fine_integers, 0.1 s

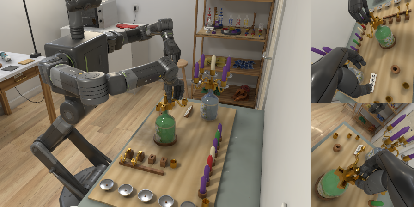R 476 -11 1002, 0 1 -100, -1 100 1, 5, tips 15 35 125, 22 56 126, 4 55 125, -13 54 122, -28 52 109. L 380 258 1056, 0 0 -100, -64 76 0, 47, tips 14 -16 124, 24 -78 125, 6 -77 125, -10 -40 66, -21 -39 60. Base. Camera 805 -1046 1571, -32 82 -48, 93 36 -2
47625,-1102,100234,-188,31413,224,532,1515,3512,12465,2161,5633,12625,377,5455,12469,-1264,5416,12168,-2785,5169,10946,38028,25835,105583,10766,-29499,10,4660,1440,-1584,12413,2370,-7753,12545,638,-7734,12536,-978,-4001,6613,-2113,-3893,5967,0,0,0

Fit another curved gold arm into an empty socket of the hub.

47615,-1048,99719,-192,31404,223,0,1547,6006,11468,1988,3987,12021,411,5127,12296,-1247,5027,12008,-2777,5166,10947,38034,25830,105581,10769,-29505,6,4640,1447,-1595,12413,2402,-7797,12540,591,-7784,12538,-1004,-4066,6560,-2088,-3886,5972,-1,0,-1
